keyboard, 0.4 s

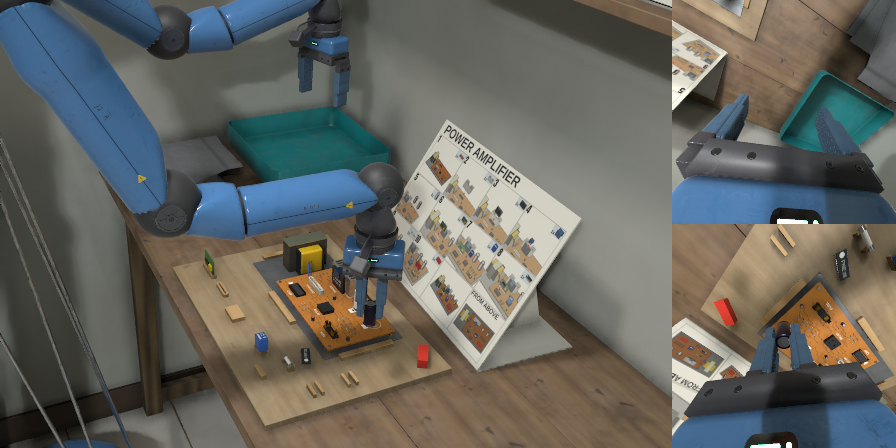R 90 786 1111, 0 100 0, -99 0 13, 20. L -2 594 1589, 0 100 0, -68 0 73, 94. Base. Camera 870, 2 49 87, 100 -4 0

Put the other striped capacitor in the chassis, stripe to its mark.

R> d9 f3 w28 q29 x20
